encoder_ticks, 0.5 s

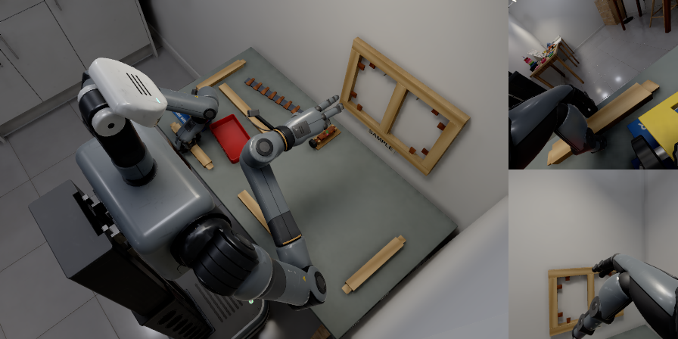R joints 23 26 -55 128 -41 -83 106, 522 -14 408, 74 35 -57, 66 -54 52, 96, tips 17 -13 122, 29 106 123, 6 107 125, -13 40 67. L joints 4 65 -42 106 73 -97 -147, 290 384 21, 0 1 -100, 100 -1 0, 47, tips 17 -15 124, 26 -79 125, 6 -79 124, -13 -40 66. Torso joints 787. Base. Camera 22 -430 1226, 28 41 -87, 78 -63 -5
2306,2349,1420,3501,1578,1104,3248,96,17,-13,122,29,106,123,6,107,125,-13,40,67,2098,2788,1568,3259,2877,949,377,47,17,-15,124,26,-79,125,6,-79,124,-13,-40,66,787,0,0,2048

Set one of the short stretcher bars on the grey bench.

2306,2349,1420,3501,1578,1104,3248,96,17,-13,122,29,106,124,6,107,125,-13,40,67,2098,2788,1568,3260,2877,949,377,16,18,-41,118,25,-63,123,6,-64,122,-13,-40,64,787,0,0,2048
